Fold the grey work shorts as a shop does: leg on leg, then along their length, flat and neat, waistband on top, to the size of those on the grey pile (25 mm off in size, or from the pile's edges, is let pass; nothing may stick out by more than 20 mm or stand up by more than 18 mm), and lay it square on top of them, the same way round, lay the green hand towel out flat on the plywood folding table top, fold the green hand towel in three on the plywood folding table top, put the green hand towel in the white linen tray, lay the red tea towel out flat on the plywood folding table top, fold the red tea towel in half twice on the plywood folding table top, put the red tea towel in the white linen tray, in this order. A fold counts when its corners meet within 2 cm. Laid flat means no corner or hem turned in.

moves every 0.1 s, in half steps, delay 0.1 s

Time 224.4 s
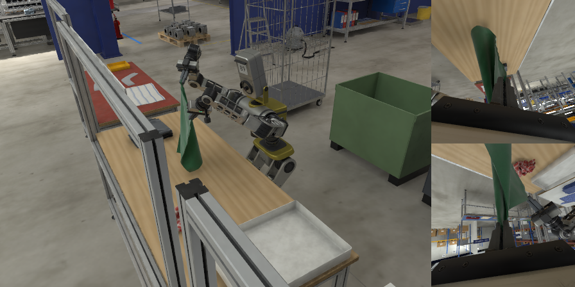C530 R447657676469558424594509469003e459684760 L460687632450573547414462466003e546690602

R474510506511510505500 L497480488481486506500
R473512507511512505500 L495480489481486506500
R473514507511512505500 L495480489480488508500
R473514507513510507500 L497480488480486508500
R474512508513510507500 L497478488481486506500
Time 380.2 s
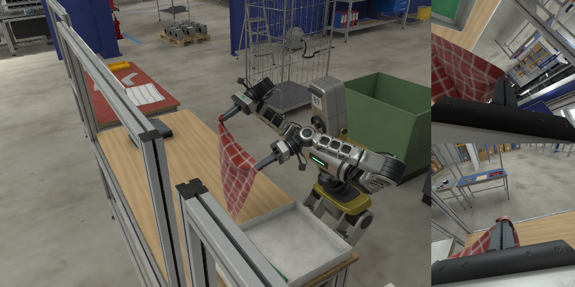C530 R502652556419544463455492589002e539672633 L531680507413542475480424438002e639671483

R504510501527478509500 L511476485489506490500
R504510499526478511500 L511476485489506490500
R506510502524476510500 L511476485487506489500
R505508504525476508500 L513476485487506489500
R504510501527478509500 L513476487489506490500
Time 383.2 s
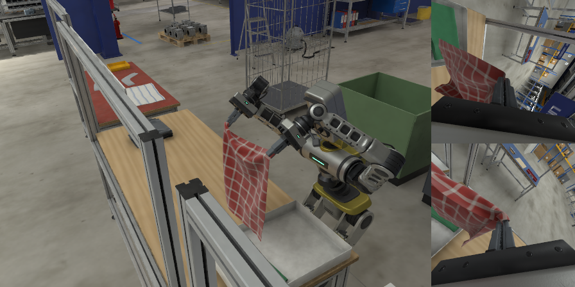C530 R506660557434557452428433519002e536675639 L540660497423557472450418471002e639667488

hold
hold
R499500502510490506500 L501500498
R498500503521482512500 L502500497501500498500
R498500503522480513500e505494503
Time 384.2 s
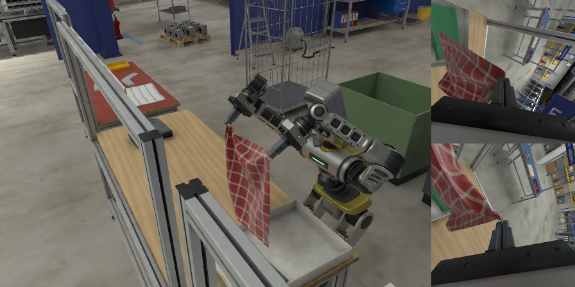C530 R505660558436561452439423483002e537674639 L541660495424559472449420470002e639667488

R498500503521480512500 L502500497
R499500502522480513500 L502500497501500498500
R499500502522480513500 L502500497
R499500502522482513500 L502500497501500498500
R498500503522482513500 L502500497
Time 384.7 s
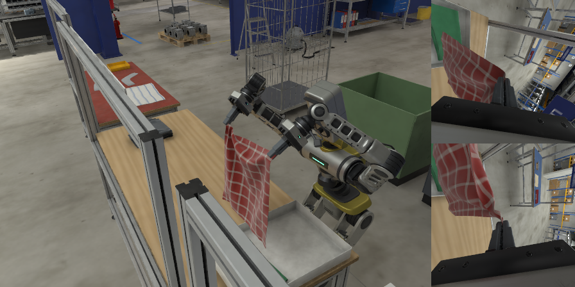C530 R504660559438563453455422456002e537674638 L541660495425560473448420470002e639667488

R498500503521482512500 L502500497499500497500e502494504
R499500502512488507500 Le502494504
hold
hold
R500500500
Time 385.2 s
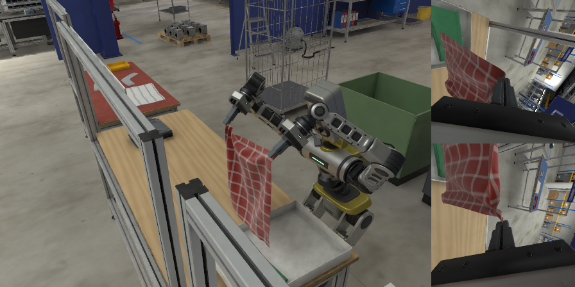C530 R504660559438564454465426443002e538673638 L542660494426561473447421470002e639666488

hold
hold
hold
hold
hold
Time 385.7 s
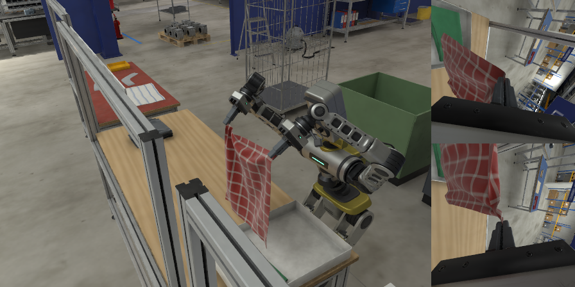C530 R504660559438564454465425443002e538674638 L542660494426561472447421470002e639666488

hold
R500500500502500501500
hold
hold
hold
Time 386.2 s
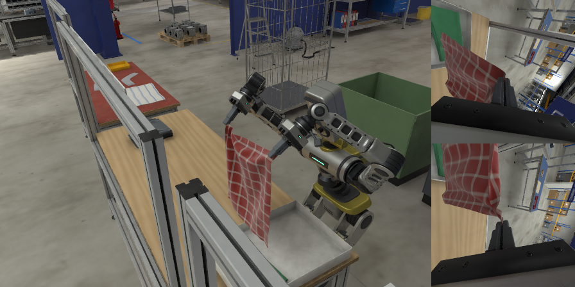C530 R504660559438564455465426443002e538673638 L542660494426561472447421470002e639666488

hold
hold
hold
hold
hold
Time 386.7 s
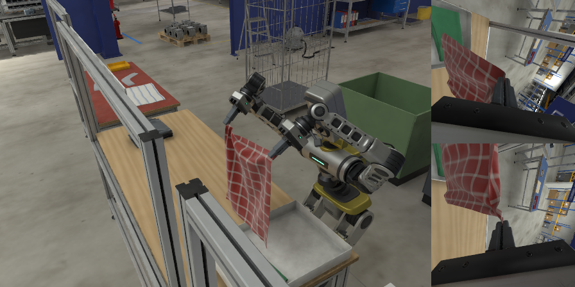C530 R504660559438564455465426443002e538673638 L542660494426561472447421470002e639666488

hold
hold
R499496502498502499500 L501496498
R498492503497504498500 L502492497
R499492506497506498500 L503490495
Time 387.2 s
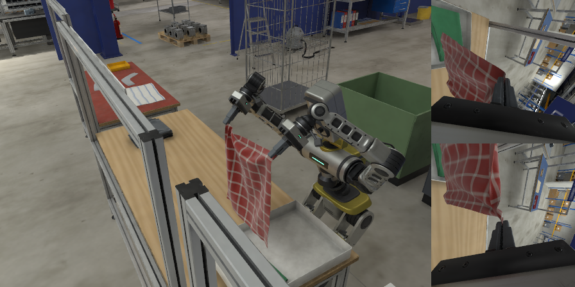C530 R504660560438564455464425444002e538673638 L542659494426561472446421470002e639666488

R497492505497506498500 L503490495
R497490505498506496500 L503492495
R497490505498506496500 L503492495
R497492505497506498500 L503492495
R497494505497506498500 L502492497
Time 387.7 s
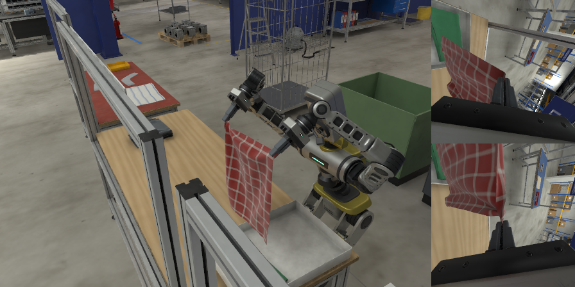C530 R503657561437564456459425448002e539672637 L543657492426561473447421470002e639666489

R498496503
L501498498
hold
hold
hold
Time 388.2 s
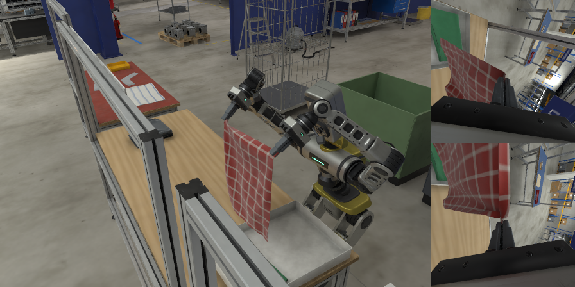C530 R503656562437564457458425450002e539672637 L543656492426561473447421470002e639666489

hold
hold
hold
hold
hold
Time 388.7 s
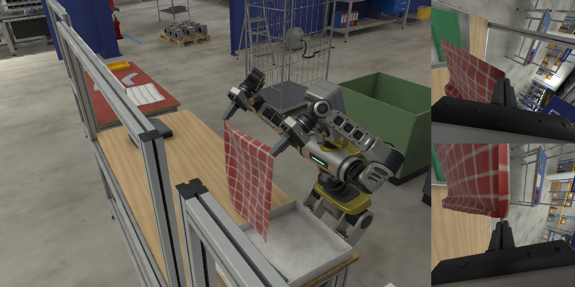C530 R503656562437564457458425450002e539672637 L543656492426561473447421470002e639666489

hold
hold
B500500501
B499500506
B498500512
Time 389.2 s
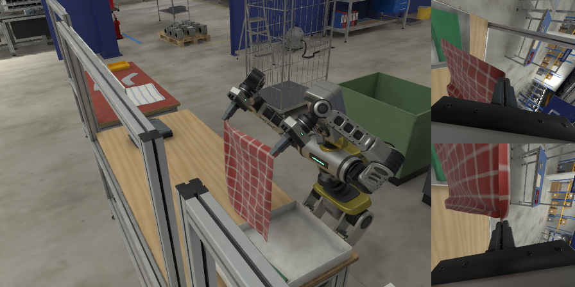C530 R503657561437564457458425450002e539672637 L543656492426561472447421470002e639666489

B497500519
B495500526
R501500498 L503500499 B494500533
B493500540
B492500546
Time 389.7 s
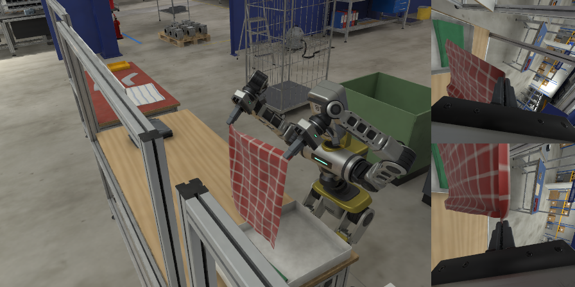C530 R509657550441564451463425446002e537672630 L555656485429561465450421464002e649666491

L501500498 B491499551
B491499555
R500500500 B490499560
B489499566
B488499570
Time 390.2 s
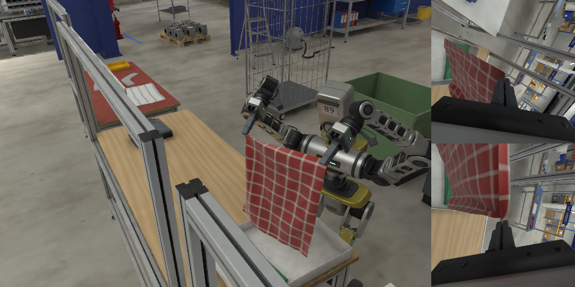C530 R524657527453564439475425439002e535672613 L584656474438561451458421455002e673666499

B488500573
B487500576
L502500499 B487499578
B486499580
B486499581
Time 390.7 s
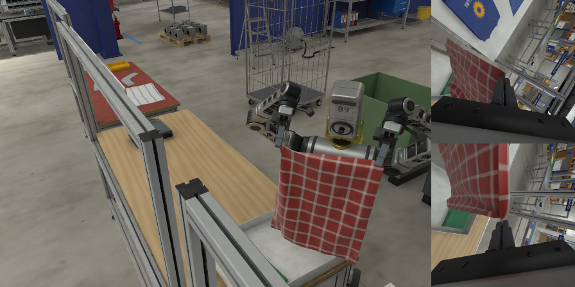C530 R553657503473564429494425435002e539672588 L626656469454561435473421445002e703666519

B486499582
B486499583
R500500500 B486499582
B486499581
B487499579
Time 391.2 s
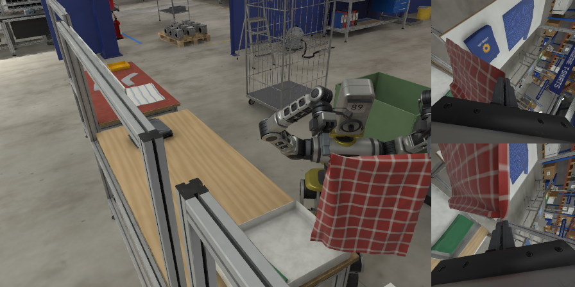C530 R587657488494564424512425435002e551671564 L666656476475561425490421439002e728666550

B487499577
B487499574
B488499571
B489499567
R498500500 B489499563
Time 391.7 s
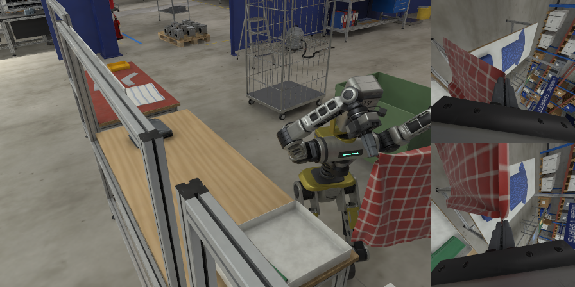C530 R628657484518564426532425443002e568671546 L707656498500561421510421439002e742666584

B490499559
B491500554
R498500499 B492500547
B493500541
L498500499 B494500536
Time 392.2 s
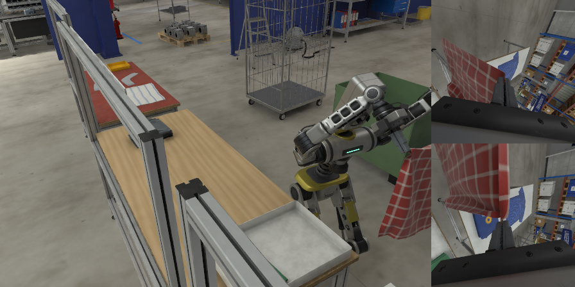C530 R652657488532564431543425450002e583671536 L727656516515561422521421442002e745666611

B495500530
R498500499 B496500522
L498500499 B497500515
R496500498 L496500498 B499500509
B498500503
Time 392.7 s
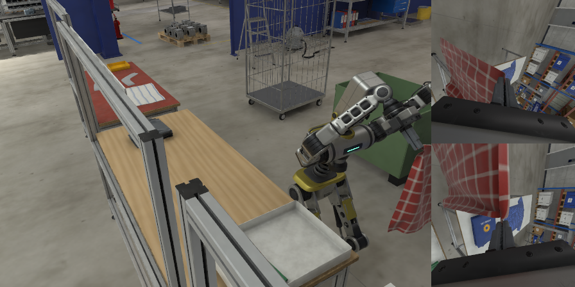C530 R665656492540564435548425455002e591672532 L736656528523561424527421445002e744666624

L501500498 B491500500
B480500500
L497496505499500502500 B468500500
B458500500
B450500500
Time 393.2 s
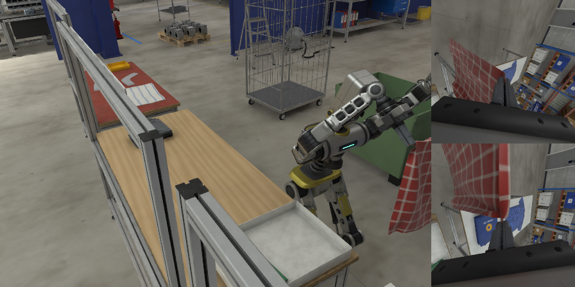C530 R660657501540564435548425455002e588672539 L731656537523561424528421445002e740666631

B443500500
B438500499
B436500499
B437500500
B439500500
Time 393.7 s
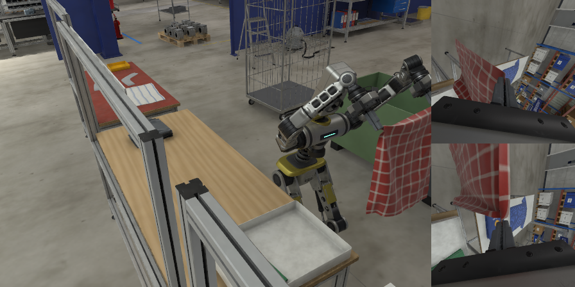C530 R644656531540564434548424455002e573672568 L716656567523561424528421445002e726666659

B443500500
B450500499
B458500499
B468500500
B478500500
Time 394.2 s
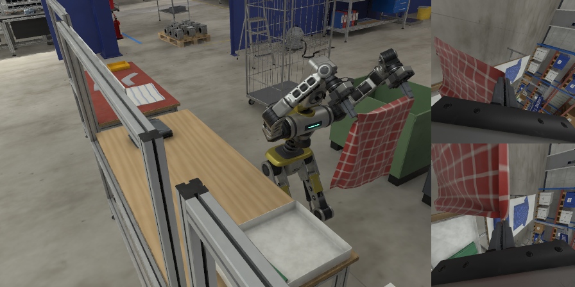C530 R632656554540564434547424455002e559672594 L704656590523561424528421445002e712666686

B490500500
B498500498
B501500493
B500500486
B500500478
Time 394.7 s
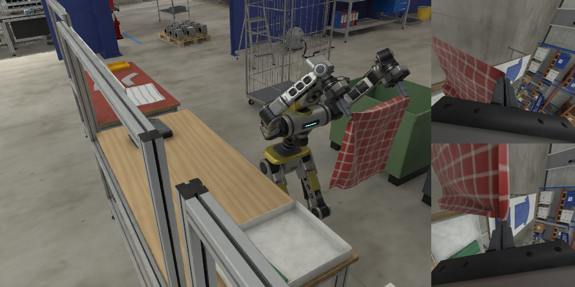C530 R628657559539564434547425454002e556672600 L700656594522561424527421444002e709666690

R497498501 B500500471
B499500465
R498500499 B499500460
B500500454
R498500499 L498500499 B500500448
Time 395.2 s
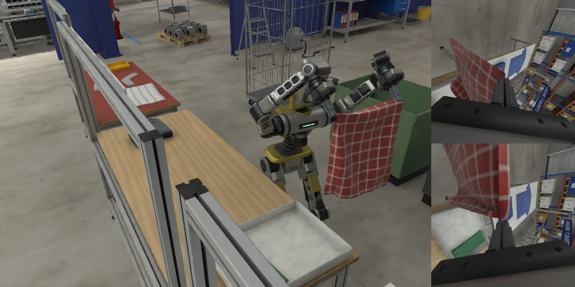C530 R610656558530564429541424449002e545672607 L686656583512561422520421441002e709666678

R499502497500502500500 B500500443
R498500501 B500500438
B500500434
B500500430
R498500500 B500500426
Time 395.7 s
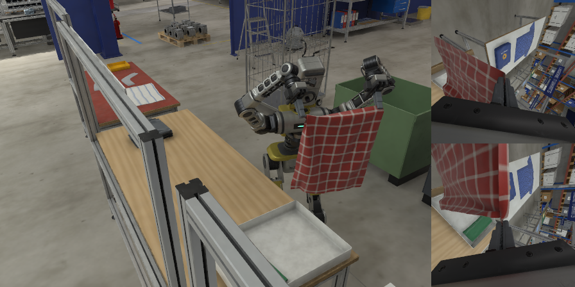C530 R579656561512564424527424440002e528672623 L659656567493561421506421438002e703666655

B500500423
B500500421
L500500500 B500500420
B500500419
B500500418
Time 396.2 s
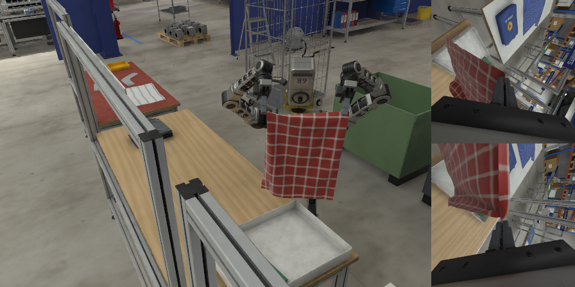C530 R541657575489564424508424435002e511672650 L619656557470561427487421440002e688666629

B500500418
B500500418
B500500419
B500500421
B500500423
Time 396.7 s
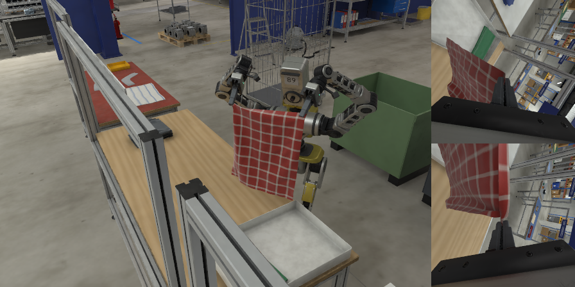C530 R508657602466564431487424436002e503672682 L577656560448561440469421447002e665666606

B500500426
B500500429
B500500433
B500500438
B500500442
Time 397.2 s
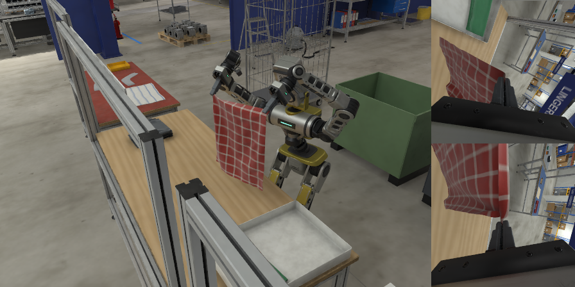C530 R488656632448564443470424442002e505672711 L543656574434561456455421457002e639666594

B500500447
R501500498 B500500453
B500500459
B500500465
L501500498 B500500471
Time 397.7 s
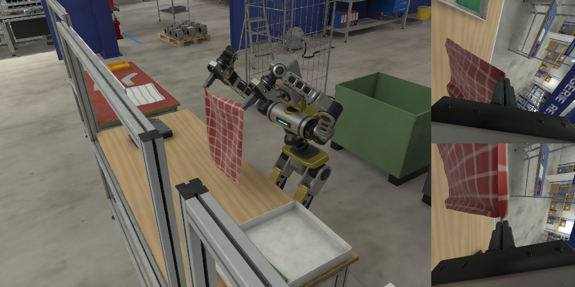C530 R479657655439564454460424448002e511672731 L522656588427561469448421466002e620666589

B500500477
B500500484
R501500498 L504500498 B500500491
hold
hold
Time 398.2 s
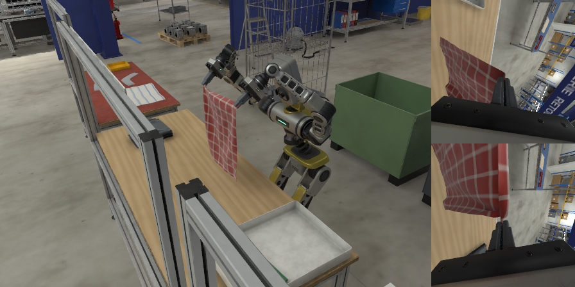C530 R477657663436564458456424451002e515672738 L516656593425561474446421470002e612666588

hold
hold
R500500500
hold
hold
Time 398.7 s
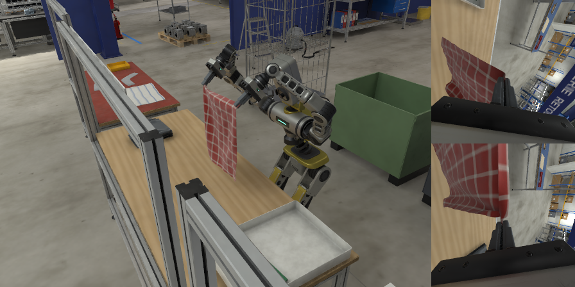C530 R477657663436564458456424451002e515672738 L516656593425561474446421470002e612666588

hold
hold
hold
hold
hold
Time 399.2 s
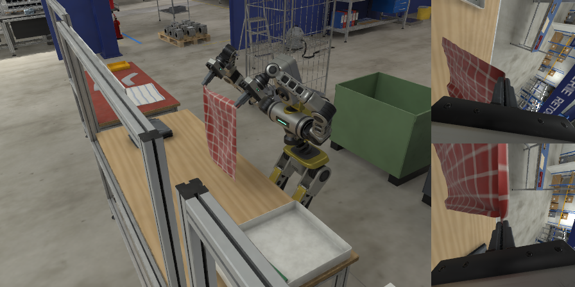C530 R477657663436564458456424451002e515672738 L516656593425561474446421470002e612666588

hold
hold
hold
hold
hold
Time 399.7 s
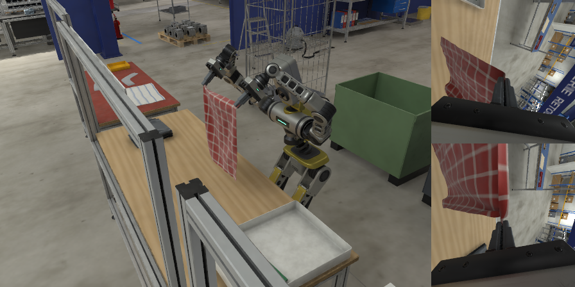C530 R477657663436564458456424451002e515672738 L516656593425561474446421470002e612666588

hold
hold
hold
hold
hold
